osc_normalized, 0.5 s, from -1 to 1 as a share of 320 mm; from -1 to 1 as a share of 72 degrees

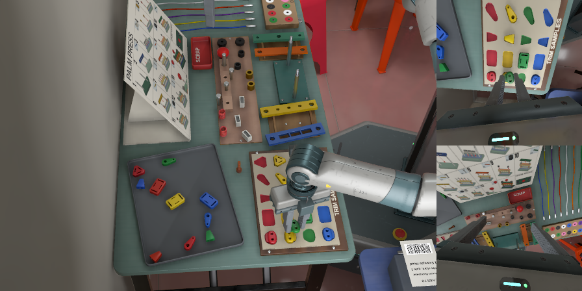R 596 85 977, 0 0 -100, 0 -100 0, 128. L 238 571 773, 0 -1 -100, -82 -58 0, 26. Camera 170 1288 2029, 21 -57 -80, -95 -32 -2

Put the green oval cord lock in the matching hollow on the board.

[0.000, -0.001, 0.000, 0.000, 0.000, 0.000, -1.00, -0.061, -0.006, -0.046, 0.000, -0.004, -0.072, 0.65]
